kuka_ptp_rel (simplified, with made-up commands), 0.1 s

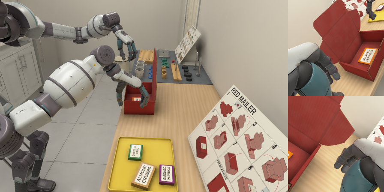R joints 79 42 -45 111 41 -89 44, 766 -180 979, 0 -1 -100, 100 6 0, 76, tips 21 10 153, 30 106 155, 6 107 154. L joints 78 60 -39 118 69 -71 15, 698 243 1056, 9 -6 -99, -84 53 -10, 30, tips 21 -33 153, 29 -83 155, 6 -83 155. Torso joints 441. Base. Camera 847 -1011 1460, -3 88 -47, 100 4 3

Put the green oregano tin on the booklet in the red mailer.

R: PTP_REL {A1 -0.53, A2 2.04, A3 1.09, A4 -1.04, A5 1.05, A6 1.49, A7 -1.23}
R: GRIP(76.2)
L: PTP_REL {A1 0.17, A2 0.00, A3 0.06, A4 0.01, A5 0.08, A6 -0.11, A7 0.01}
SET_torso({t1 -1.1})
